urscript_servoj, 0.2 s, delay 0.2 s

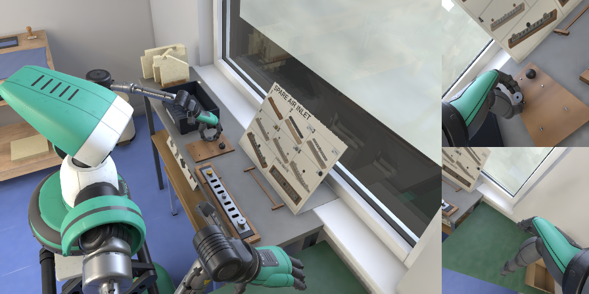R joints -56 82 119 103 96 -107 6, 329 -497 333, 0 0 -100, 100 0 0, 96, tips 15 -12 123, 21 106 124, 4 106 125, -13 107 122, -28 104 102. L joints 103 78 -100 117 66 -53 39, 520 288 28, 1 0 -100, -99 15 -1, 29, tips 15 -24 124, 24 -68 125, 6 -69 125, -10 -40 66, -21 -39 60. Torso joints 218. Base. Camera 122 -771 981, 29 69 -67, 92 -39 0
servoj([-0.9702, 1.4251, 2.0821, 1.7922, 1.6708, -1.8692, 0.0985]) # right
rq_move(0) # right
set_thumb([0.015, -0.012, 0.123]) # right
set_index([0.021, 0.106, 0.124]) # right
set_middle([0.004, 0.106, 0.125]) # right
set_ring([-0.013, 0.107, 0.122]) # right
set_little([-0.028, 0.104, 0.102]) # right
servoj([1.7932, 1.3571, -1.7374, 2.0357, 1.1449, -0.9283, 0.6729]) # left
rq_move(178) # left
set_thumb([0.015, -0.024, 0.124]) # left
set_index([0.024, -0.068, 0.125]) # left
set_middle([0.006, -0.069, 0.125]) # left
set_ring([-0.010, -0.040, 0.066]) # left
set_little([-0.021, -0.039, 0.060]) # left
set_torso([0.218])
set_base([0.000, 0.000, 0.0000])

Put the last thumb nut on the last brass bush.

servoj([-0.9683, 1.4278, 2.0852, 1.7902, 1.6704, -1.8731, 0.0990]) # right
servoj([1.8494, 1.3544, -1.8046, 2.0351, 1.1434, -0.9124, 0.6822]) # left
rq_move(206) # left
set_thumb([0.015, -0.028, 0.124]) # left
set_index([0.024, -0.060, 0.125]) # left
set_middle([0.006, -0.063, 0.125]) # left
set_torso([0.217])
